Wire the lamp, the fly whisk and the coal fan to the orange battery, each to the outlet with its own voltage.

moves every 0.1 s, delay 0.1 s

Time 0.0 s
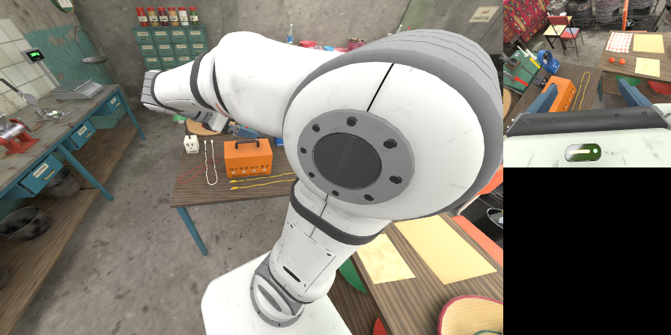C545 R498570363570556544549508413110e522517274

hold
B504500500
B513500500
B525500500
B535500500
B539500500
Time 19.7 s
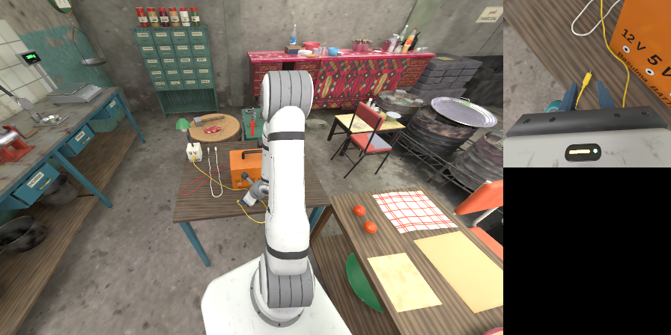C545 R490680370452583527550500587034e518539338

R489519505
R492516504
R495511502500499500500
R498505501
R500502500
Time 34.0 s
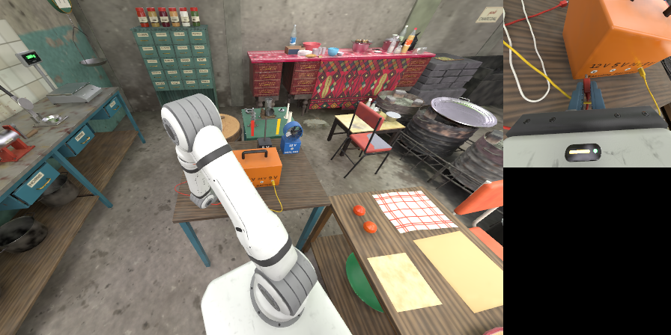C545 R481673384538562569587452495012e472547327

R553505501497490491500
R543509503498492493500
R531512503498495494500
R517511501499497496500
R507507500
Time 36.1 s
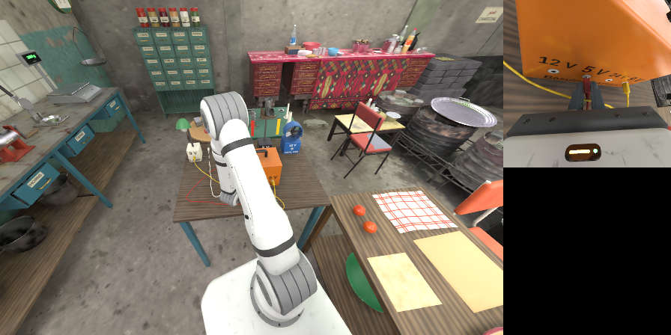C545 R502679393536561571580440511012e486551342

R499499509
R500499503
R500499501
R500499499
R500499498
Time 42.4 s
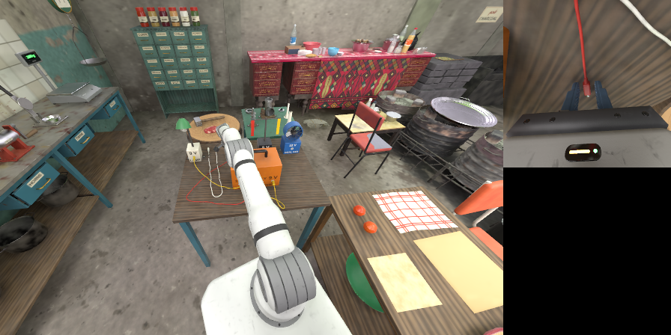C545 R474690463518597518428501569027e490603369

hold
hold
R500501499500500500473
hold
hold
hold
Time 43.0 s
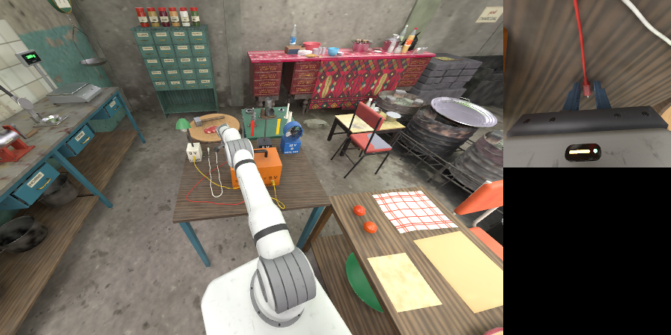C545 R474690463518597518428500569019e490602369

hold
hold
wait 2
R501495500
R502487500500499500500
R506475499499497503500
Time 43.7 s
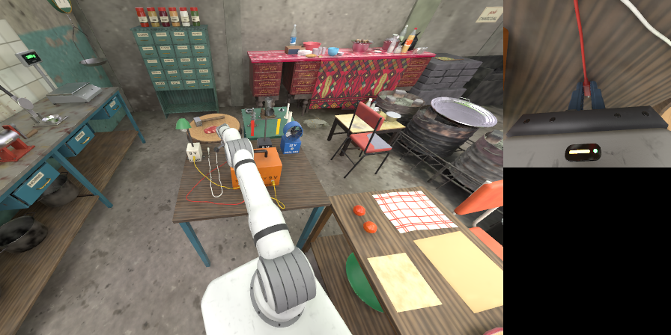C545 R474689463518597518428501569012e490602369

R512468497497494506500
R519470496495490509500
R525478494495488511500
R529484492496487513500
R532486491497487513500
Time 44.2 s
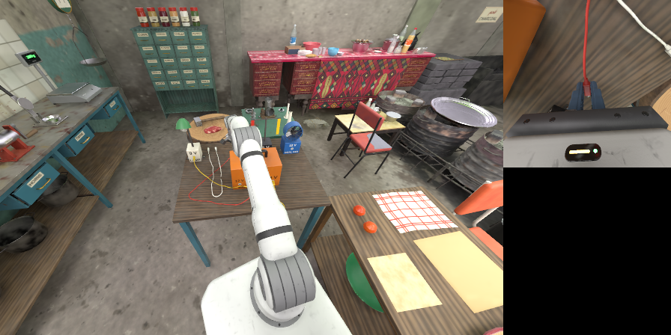C545 R482677462505599515420495559012e499587368

R534487490498486513500
R534488490498486514500
R535488491499487514500
R536490492501487513500
R536492494502487513500
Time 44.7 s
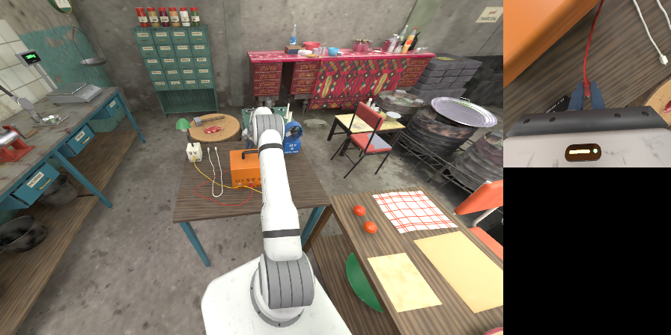C545 R499670457478597509411476539012e516576366

R536495496504487514500
R535497499505488514500
R533500500507489514500
R529504502509490514500
R525508502510491513500
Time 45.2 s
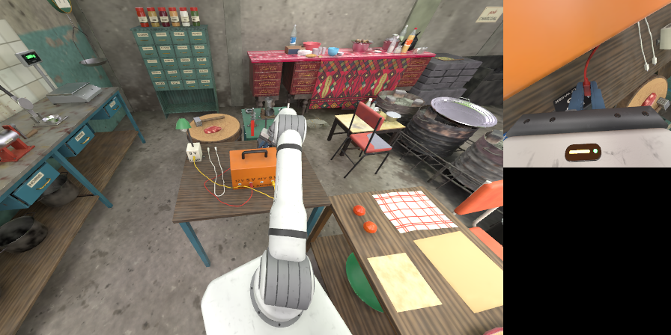C545 R517668455453588509414452516012e533578366

R518514501510492512500
R511518500510493511500
R505522499509495509500
R502522499507497507500
R500516499
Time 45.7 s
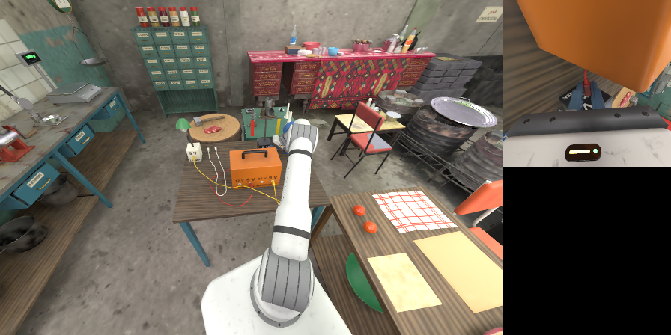C545 R526675455434573516425434495012e544587368

R500509499502499501500
hold
R500501499
hold
R500500500
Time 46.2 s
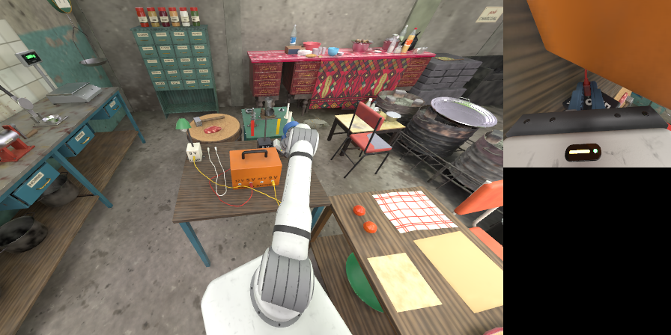C545 R526680455431571517427432491012e545590368

hold
R499500501
R498500503
R498500507
R499500510
R499500510
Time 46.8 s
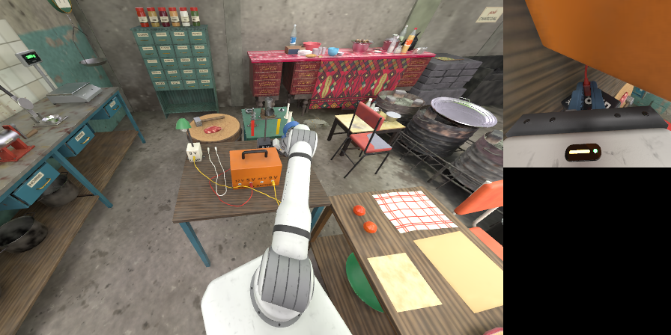C545 R525680457432571517427432491012e545592369

R499499508
R499499508
R499499509
R498501511500501500500
R498501511
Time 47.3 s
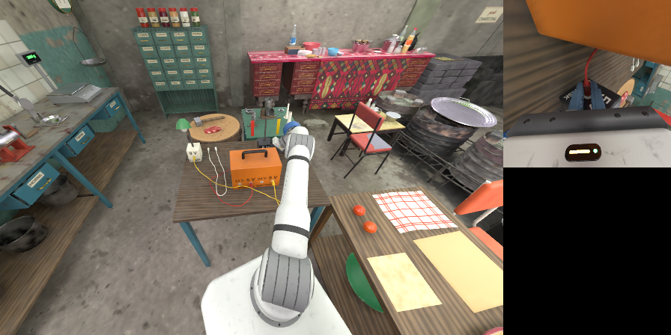C545 R525680461431571516428432491012e544598371

hold
hold
R499501505
R499501503
R500501501
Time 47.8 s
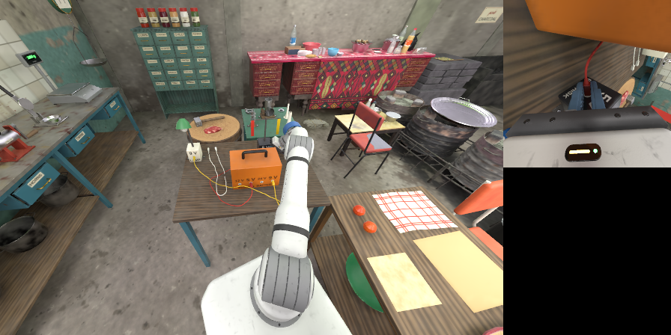C545 R525680462431571516428432491012e544600371

hold
R500501500
hold
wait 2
R500501499
hold
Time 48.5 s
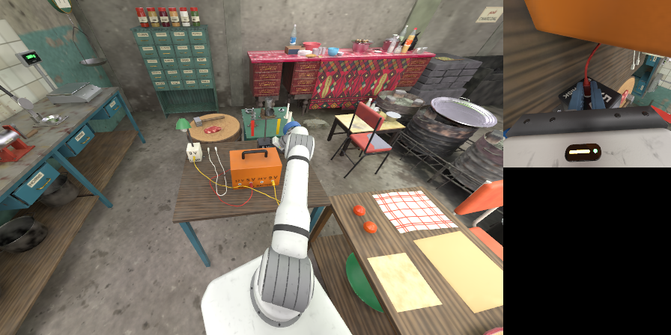C545 R525680462431571517428432491012e544598371

hold
R500501499500500500510
hold
hold
hold
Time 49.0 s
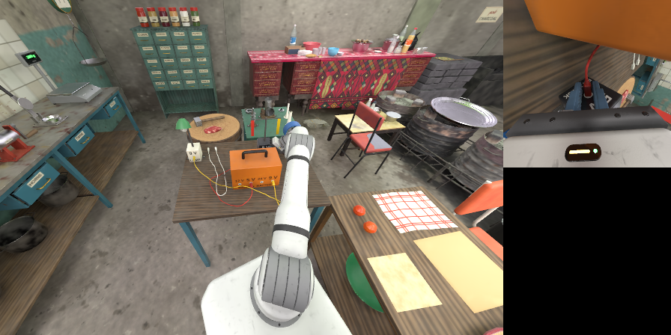C545 R525680461431570518428432491022e544598370

R501498499
R505494498
R509488497499500500500
R510477497497503500500
R506468498494508500506
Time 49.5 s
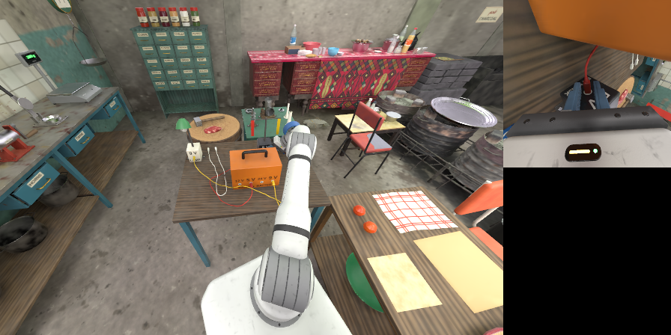C545 R527677460431571517428431493022e545596370

R493468501492512500500
R480474503490514501512
R471480504489515501500
R470482503489516502500
R469483501489516502500
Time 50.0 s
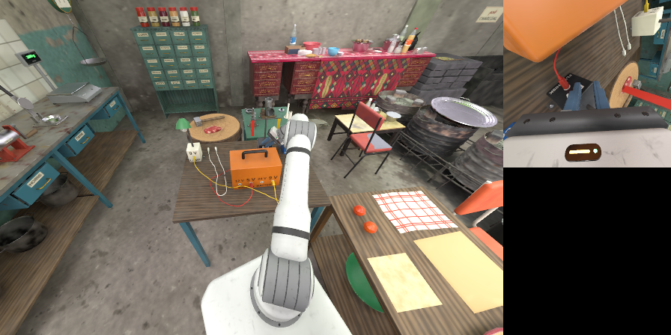C545 R520663461435573521430432521023e541583367

R470485499489515502500
R471486497490515503500
R472488496490515503500
R473489495490515504500
R473491495490515504500
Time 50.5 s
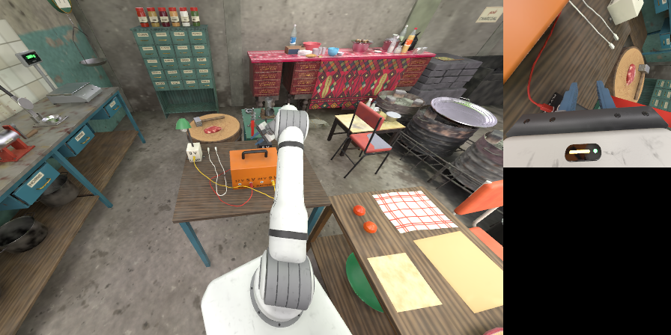C545 R504656461438574525444436552034e531572364

R474493494490516504500
R474494494490516504500
R474496496490515505500
R474497498491515506500
R474500499491516506500
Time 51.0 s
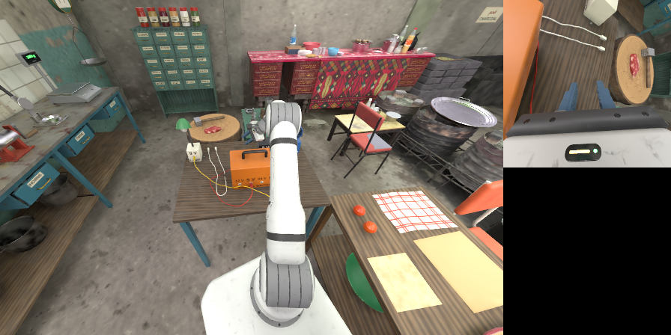C545 R491653458439574529467444576034e524565360

R474501500491516506500
R473502503492516506500
R473504504493516506500
R472505505493516507500
R473507506493516507500
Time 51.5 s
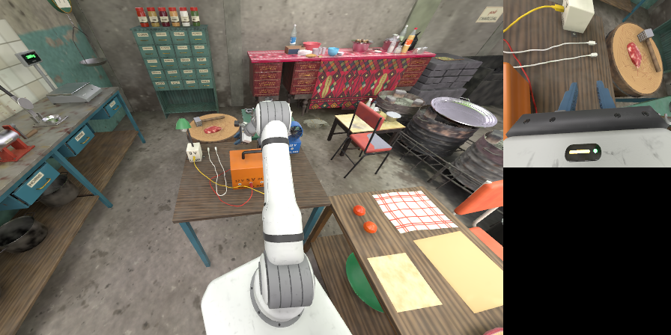C545 R476654459441572536497454589034e516563359

R473509508493516506500
R473510509493516506500
R473511509493517507500
R473513509493517507500
R473514509494516507500
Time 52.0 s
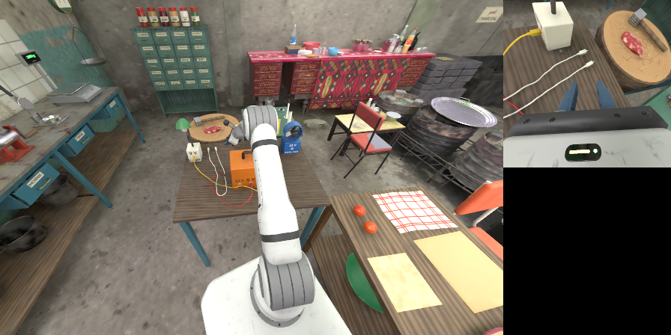C545 R462660464444571544530468590034e508567361

R473514509494516507500
R474514509494517507500
R474514509494517507500
R474516508494517507500
R474515508495516507500
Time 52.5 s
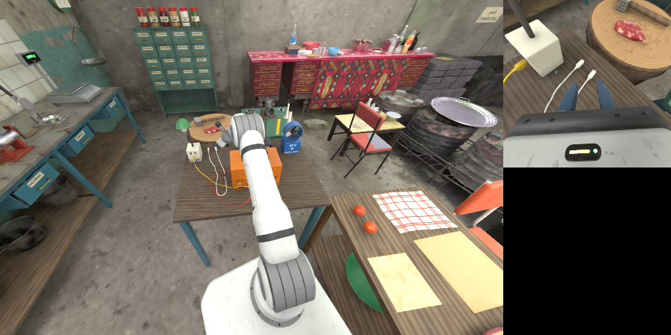C545 R448667469450569552559484579034e498575363

R475515507496516507500
R477514506496516507500
R480512504496513507500
R485510503497510505500
R491506502499506503500
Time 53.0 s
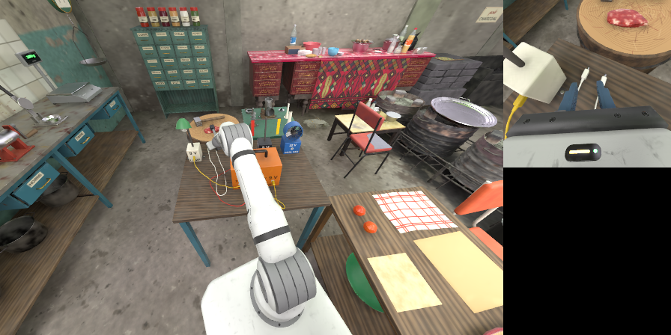C545 R437675472456568558579498562034e489584364

R496503501500503502500
hold
R499499500
hold
hold
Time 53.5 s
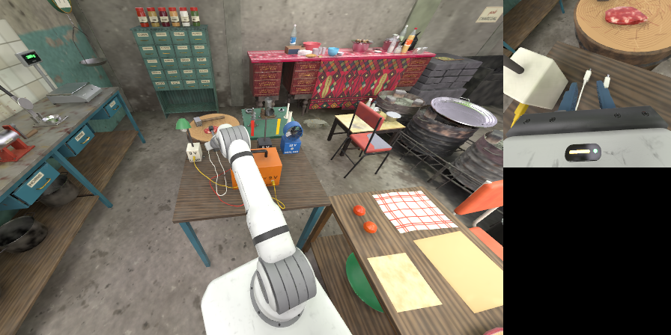C545 R435676472457567560581500558034e487586364

R498504504
R494509508501501500500
R488517514502501501500
R484521518503501502500
R485522517503501502500
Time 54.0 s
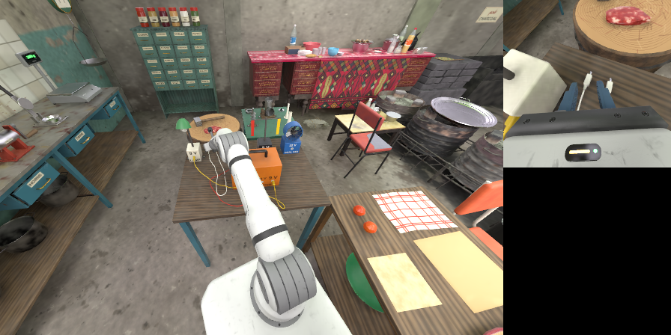C545 R431681477457566562582500558034e485593365

R488519514
R494513509502501501500
R498507505
R499502502
R499500501
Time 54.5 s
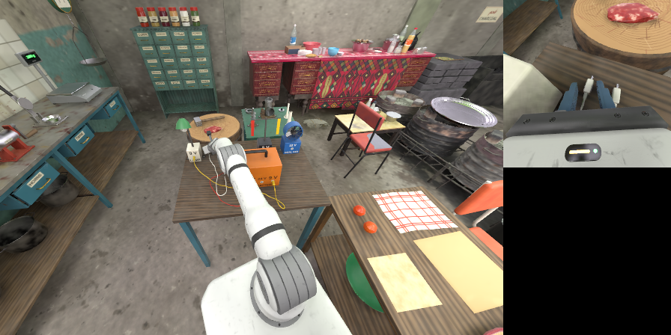C545 R427688481457563564583500556034e483608367

R500502500500500500500
hold
hold
hold
R500499501
R499499502500500500466
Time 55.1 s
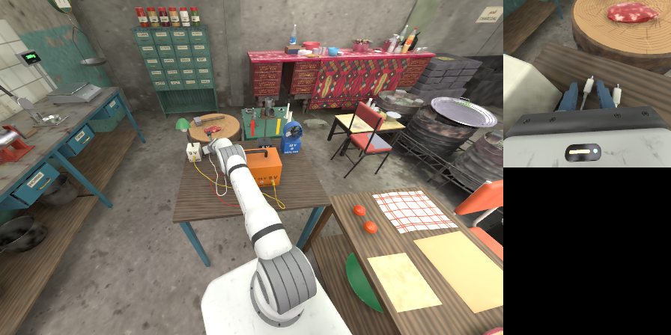C545 R427689481456563564583500556034e483608367

R499500502
hold
hold
hold
hold
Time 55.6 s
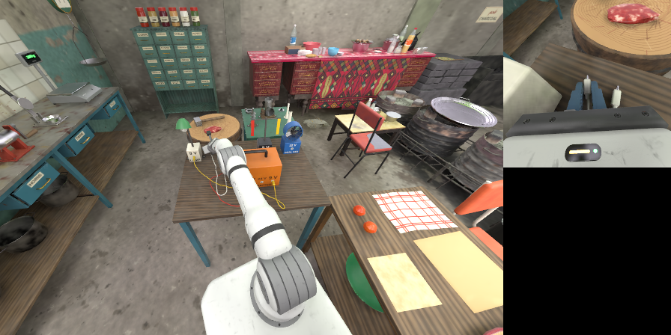C545 R427688482456563564583500556012e483610367

hold
hold
R500493500
R502485500
R511475500499500500500
R523469500498501499500
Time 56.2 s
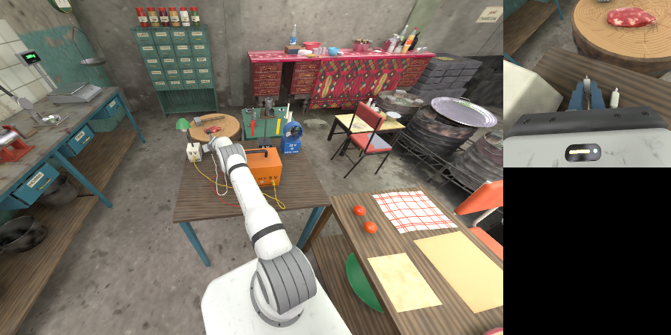C545 R428685482456563564583500556012e483607367

R537470499497501499500
R547476496496501498500
R553481493495502498500
R553482490495502498500
R551481485496502499500
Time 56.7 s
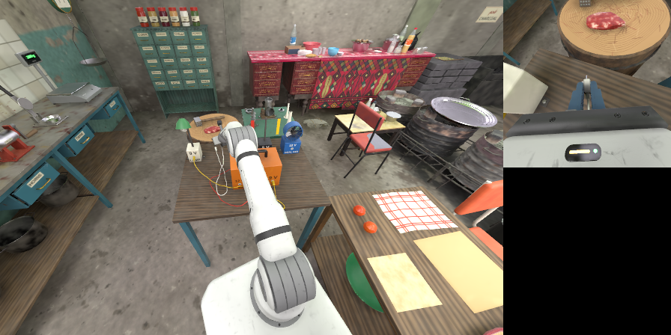C545 R449672480460568561584501554012e493588366

R550480482496502499500
R548478479496503499500
R547477476496503499500
R546477474496503499500
R546479474496503499500
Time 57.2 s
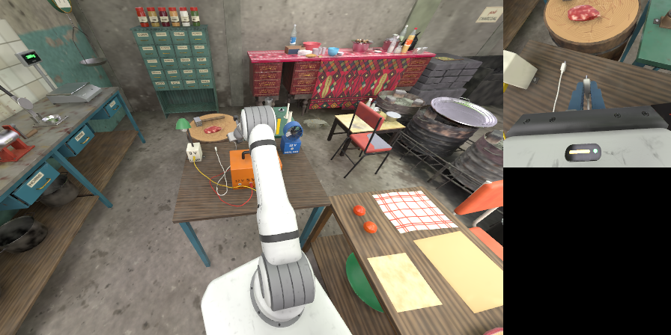C545 R475660470463572558587503550012e506568361

R547483475496503499500
R550487476496504499500
R553493479495504499500
R555498484495505500500
R556502490496506500500
